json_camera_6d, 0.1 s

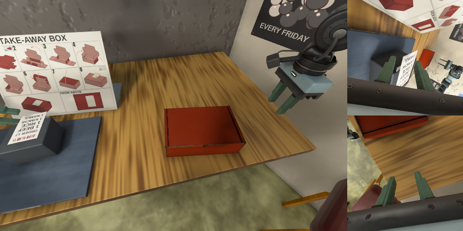R 314 -34 421, -1 63 78, -6 -78 63, 40. L -527 5 462, 81 16 56, 51 -67 -54, 40. Base. Head 0 50. Camera 457, 0 -64 -77
{"right": {"position": [0.314, -0.034, 0.421], "rotation": [-0.998, 0.039, -0.046, -0.059, -0.776, 0.628], "gripper": 0.040}, "left": {"position": [-0.527, 0.005, 0.462], "rotation": [-0.287, -0.728, 0.623, 0.509, -0.667, -0.544], "gripper": 0.040}, "base": [0.000, 0.000, 0.000], "head": [0.000, 0.874]}

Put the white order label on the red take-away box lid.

{"right": {"position": [0.314, -0.034, 0.421], "rotation": [-0.998, 0.039, -0.044, -0.058, -0.776, 0.628], "gripper": 0.040}, "left": {"position": [-0.511, 0.002, 0.468], "rotation": [-0.295, -0.726, 0.622, 0.508, -0.670, -0.541], "gripper": 0.040}, "base": [0.000, 0.000, 0.000], "head": [0.000, 0.874]}
